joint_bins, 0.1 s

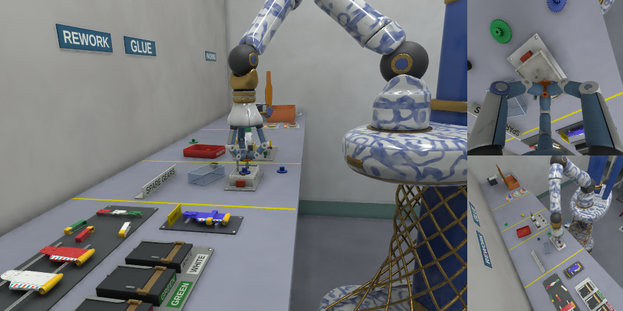R joints 49 41 48 114 -44 44 -58, 475 -81 61, 1 0 -100, 11 99 0, 5, tips 0 -11 132, 9 5 131, -9 5 131. Torso joints 526. Base. Camera 746 699 282, -28 -93 -25, -95 30 -4

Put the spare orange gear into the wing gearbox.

127 129 126 128 127 127 129 0 128 128 128 128 128 128 128 128 128 128 128 128 128
